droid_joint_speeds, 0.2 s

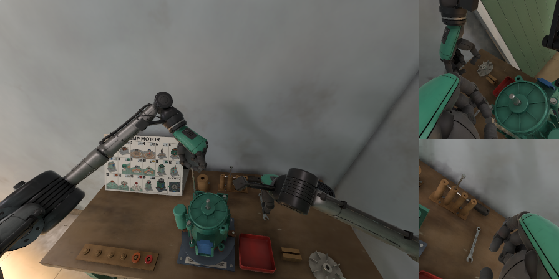R joints 43 50 -59 133 27 -93 71, 398 -124 263, 0 -1 -100, 100 -9 0, 12, tips 17 28 106, 17 66 108, 6 43 74, -10 40 66, -21 39 60. L joints 58 32 -44 86 98 -102 -60, 437 100 337, -12 0 -99, 35 94 -4, 2, tips 18 -34 106, 19 -56 108, 6 -45 63, -10 -43 56, -22 -41 51. Torso joints 376. Base. Camera 98 10 693, 82 9 -57, 11 -99 0

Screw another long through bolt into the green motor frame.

[0.00, 0.00, 0.00, 0.00, 0.00, 0.00, 0.00, 0.87, 0.000, 0.000, 0.000, 0.000, 0.000, 0.000, 0.000, 0.000, 0.000, 0.000, 0.000, 0.000, 0.000, 0.000, 0.000, -0.19, 0.01, -0.06, -0.05, -0.13, 0.14, -0.19, 1.00, 0.000, 0.000, 0.000, 0.000, 0.000, 0.000, 0.000, 0.000, 0.000, 0.000, 0.000, 0.000, 0.000, 0.000, 0.000, 0.000, 0.000, 0.000, 0.00]
